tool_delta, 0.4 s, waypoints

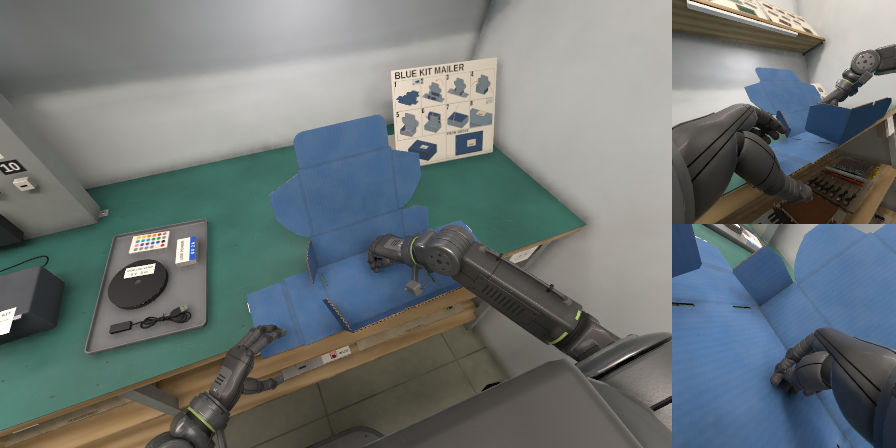R 91 589 366, -13 99 7, -76 -14 63, 0, tips 11 51 99, 18 34 100, 3 37 101, -10 40 101, -23 43 92. L -102 563 166, 67 60 45, 0 60 -80, 69, tips 13 1 104, 18 -80 106, 4 -80 105, -10 -81 102, -23 -79 90. Base. Head -20 50. Camera 1400, 0 77 64, 100 0 0

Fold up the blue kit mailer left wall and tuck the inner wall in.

R500498507500501500500t498488505i503507503m498505503r500502501 L511537496511478529499t500500500i500501500m500501500r500501500l500500500 B500500500
